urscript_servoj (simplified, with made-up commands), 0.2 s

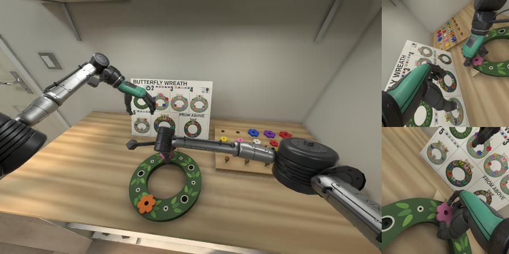R joints 79 7 -89 88 36 -77 76, 501 131 30, -1 2 -100, 98 18 0, 29, tips 16 17 107, 17 77 107, 6 45 63, -10 43 56, -22 42 51. L joints 88 37 -60 50 103 -90 -69, 620 251 178, 0 0 -100, -14 99 0, 78, tips 15 0 124, 21 -93 125, 4 -93 125, -12 -93 122, -27 -91 108. Torso joints 239. Base. Head 3 32. Camera 147 4 482, 78 4 -63, 5 -100 -1
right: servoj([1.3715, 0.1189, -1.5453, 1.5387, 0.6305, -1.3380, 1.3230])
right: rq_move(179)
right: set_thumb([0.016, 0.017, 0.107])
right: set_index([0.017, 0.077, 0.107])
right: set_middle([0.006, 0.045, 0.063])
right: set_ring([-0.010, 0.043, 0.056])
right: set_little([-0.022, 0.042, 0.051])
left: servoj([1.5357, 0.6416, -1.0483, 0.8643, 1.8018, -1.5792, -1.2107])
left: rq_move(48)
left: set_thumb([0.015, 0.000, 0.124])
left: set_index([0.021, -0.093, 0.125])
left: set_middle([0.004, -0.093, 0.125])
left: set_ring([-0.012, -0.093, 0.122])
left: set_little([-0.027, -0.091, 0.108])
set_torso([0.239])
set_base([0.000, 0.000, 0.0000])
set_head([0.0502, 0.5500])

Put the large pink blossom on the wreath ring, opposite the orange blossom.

right: servoj([1.3612, 0.1180, -1.5511, 1.5310, 0.6203, -1.3275, 1.3267])
right: rq_move(220)
right: set_thumb([0.017, 0.023, 0.106])
right: set_index([0.017, 0.071, 0.106])
right: set_ring([-0.011, 0.043, 0.055])
right: set_little([-0.021, 0.041, 0.051])
left: set_little([-0.027, -0.095, 0.107])
